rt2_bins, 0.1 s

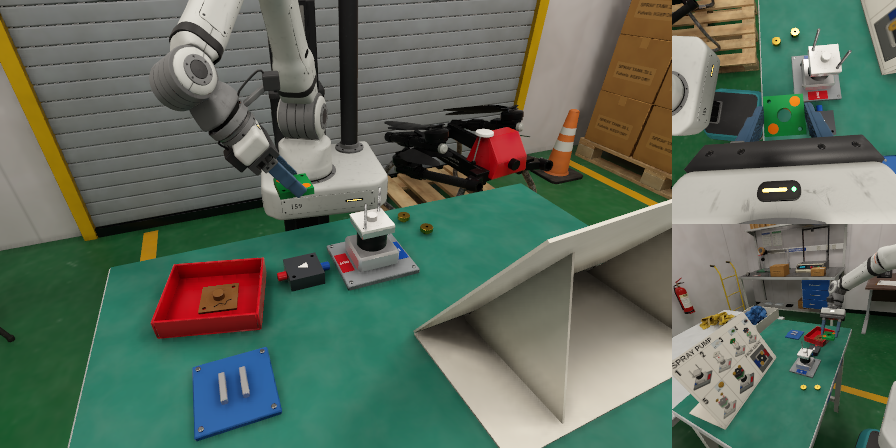R 469 -56 142, -9 60 -80, 99 16 0, 57. Camera 1066 -76 445, -82 13 -55, 17 99 -3

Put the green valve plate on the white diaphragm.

0 135 141 134 128 128 128 144
